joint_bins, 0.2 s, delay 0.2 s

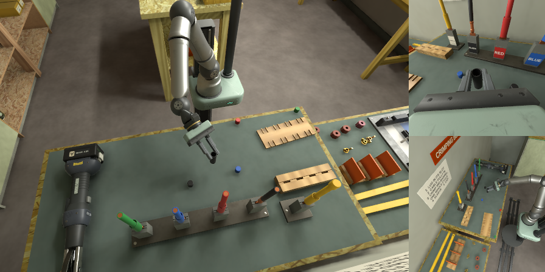R joints 73 20 52 114 79 33 -117, 606 -119 1210, 82 40 -41, 44 -90 1, 24. Torso joints 578. Base. Camera 958 -235 1938, -51 12 -85, 21 98 1

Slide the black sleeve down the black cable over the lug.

105 126 117 105 103 117 172 50 128 128 128 128
